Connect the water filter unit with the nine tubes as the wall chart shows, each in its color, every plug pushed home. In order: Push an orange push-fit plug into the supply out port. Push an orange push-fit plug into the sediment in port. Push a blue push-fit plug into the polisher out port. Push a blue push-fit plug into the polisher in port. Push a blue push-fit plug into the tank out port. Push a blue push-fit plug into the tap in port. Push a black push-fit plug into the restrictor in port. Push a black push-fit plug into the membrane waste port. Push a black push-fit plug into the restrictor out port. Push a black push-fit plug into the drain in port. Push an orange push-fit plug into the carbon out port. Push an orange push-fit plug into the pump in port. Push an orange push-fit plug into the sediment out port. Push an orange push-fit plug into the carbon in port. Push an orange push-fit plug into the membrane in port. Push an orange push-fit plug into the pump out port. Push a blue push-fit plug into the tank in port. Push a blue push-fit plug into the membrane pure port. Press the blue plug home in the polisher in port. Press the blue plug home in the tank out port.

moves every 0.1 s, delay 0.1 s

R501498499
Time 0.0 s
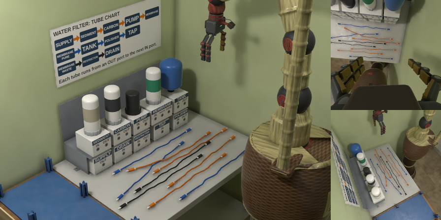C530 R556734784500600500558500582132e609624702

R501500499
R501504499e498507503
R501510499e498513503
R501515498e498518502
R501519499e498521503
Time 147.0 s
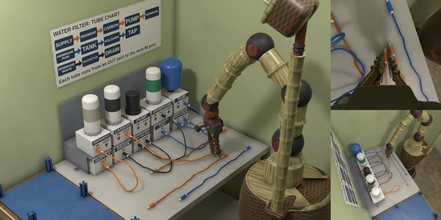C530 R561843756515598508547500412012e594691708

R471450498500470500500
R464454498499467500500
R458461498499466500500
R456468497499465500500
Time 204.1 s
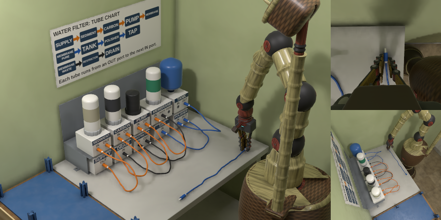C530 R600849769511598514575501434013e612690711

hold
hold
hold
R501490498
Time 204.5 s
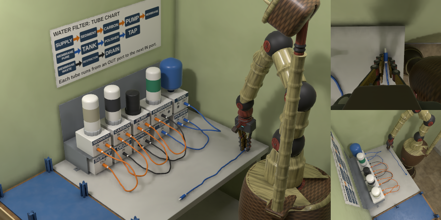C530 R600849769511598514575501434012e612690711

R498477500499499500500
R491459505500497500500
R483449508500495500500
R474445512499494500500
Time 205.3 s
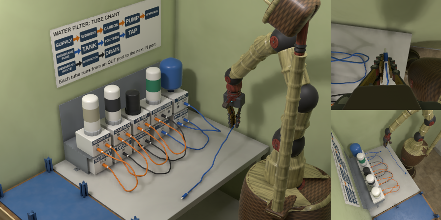C530 R582817777510598515584500446012e614680698

R443481526500487501500
R443488527500482501500
R446491526500476501500
R455493523500470501500
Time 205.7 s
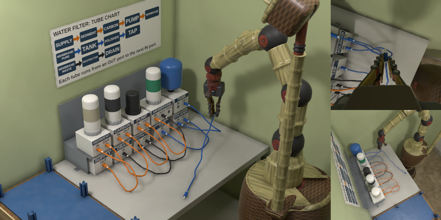C530 R558810788507598516594499467012e605682706

R466496519500466502500
R475498516501464502500
R481500513501464501500
R483502513500464501500
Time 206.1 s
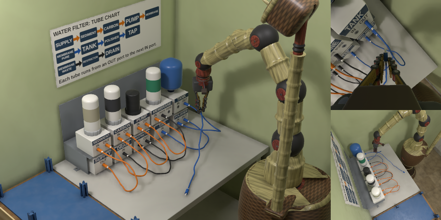C530 R544810796498598517599500515012e599684712

R482504513500465501500
R480507517500466501500
R478510519500470500500
R479513518500479500500
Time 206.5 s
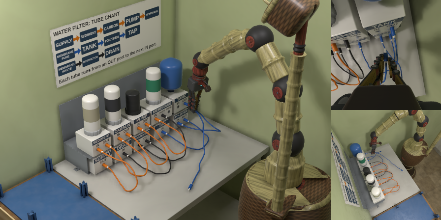C530 R535812803490599513579500561012e595688719

R482513515501488501500
R490507508501495501500
hold
hold
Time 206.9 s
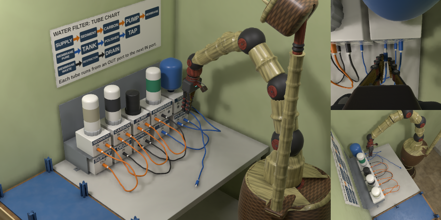C530 R528818808488599512569500573012e590694727

hold
hold
hold
R500499500
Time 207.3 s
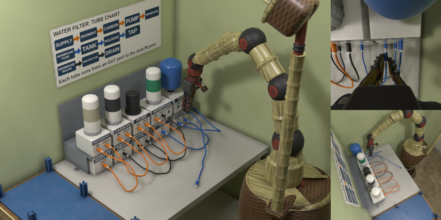C530 R529817808487598512569500573012e590693727

hold
hold
R496498503
R491497506
R490498508
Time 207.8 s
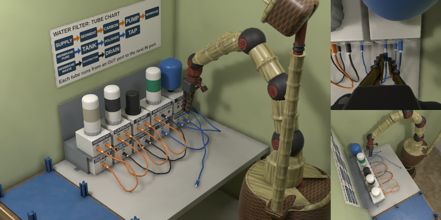C530 R528817809487598512569500573012e589694727

R492498507
R493498507501499501500
R493497506
R491497508502500502500
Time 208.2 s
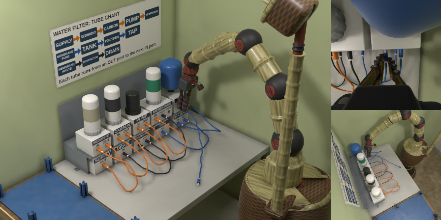C530 R524817812487599512568500573012e587696730

R488496511504500503500
R487496512504500504500
R485495514505500505500
hold
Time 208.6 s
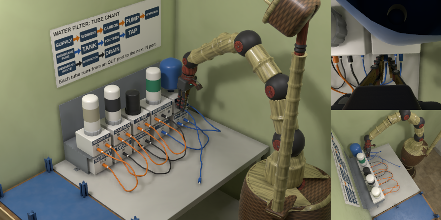C530 R522817814487598512568500573012e585698732

hold
R492496507503500503500
R497497502501500501500
R501498498500500500500
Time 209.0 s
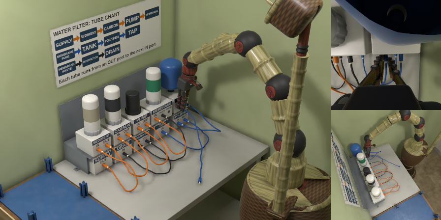C530 R522817814486598513568500573012e585698732

R504498496500500500500
R504498495500500500500
R504498495
hold
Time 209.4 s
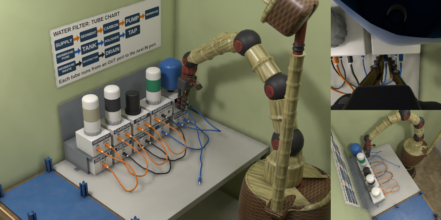C530 R522817814487598513569500573012e586697731

hold
R504498495499500499510
R504498495499500499508
hold
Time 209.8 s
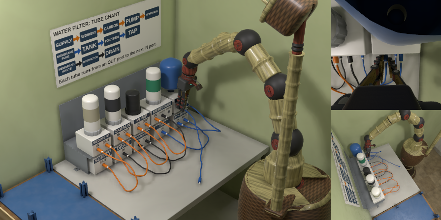C530 R522817814487598513569500573012e587696730

hold
hold
hold
R502495497
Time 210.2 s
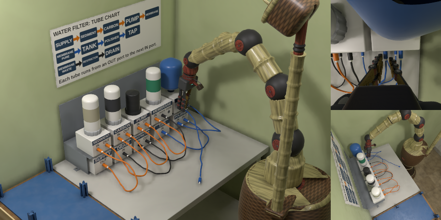C530 R524817813487598512569500573020e587696730

R507485492500499500500
R511476481500495500500
R514474468500488500500
R512482456500480500500
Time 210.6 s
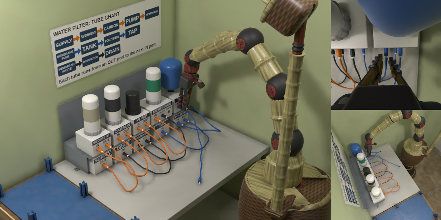C530 R526812810487598512566500575020e590693726

R509494446500472500500
R506503441500467500500
R506505440499466500500
R506504440499466500500
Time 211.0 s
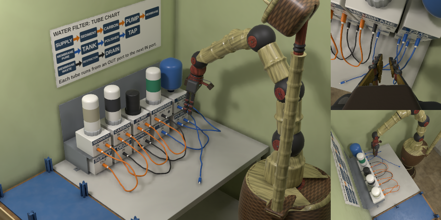C530 R530809788483598507534499594020e597685713

R507505439499466499500
R507505440499465499500
R507506440499465500500
R507507441499465500500
